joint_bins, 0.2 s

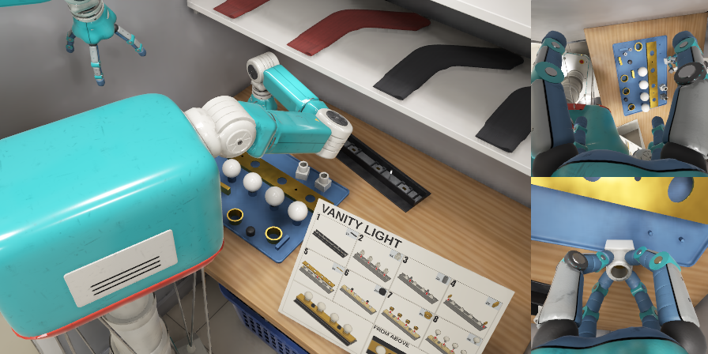R joints -3 60 3 100 61 -94 20, 328 -547 74, 0 0 -100, 97 -24 0, 21, tips 0 -18 123, 17 0 123, 0 17 123, -17 0 123. L joints 155 22 -92 88 136 -67 -122, 273 -140 510, 32 -19 -93, 78 -50 37, 126, tips 0 73 123, 73 0 123, 0 -73 123, -73 0 123. Torso joints 557. Base. Camera -698 70 1157, 58 -36 -73, -51 -86 2

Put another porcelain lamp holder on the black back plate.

102 133 153 128 139 135 122 12 128 128 128 128 128 128 128 128 128 128 128 128 128 128 128 128 128 128 128 255 128 128 128 128 128 128 128 128 128 128 128 128 128 128 128 128
